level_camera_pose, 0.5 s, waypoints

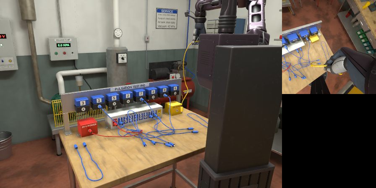R 309 52 1224, -38 83 -40, 51 55 66, 0, tips 12 35 105, 18 41 105, 4 38 105, -11 38 102, -22 40 92. Base. Camera 1414, 0 28 96, 100 0 0
R577513556462583460551555566000t500500500i500500500m500500500r500500500l500500500 B500500500

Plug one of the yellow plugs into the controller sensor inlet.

R581517567461585464556552564000t501509497i499496499m500498499r500499500l499501500
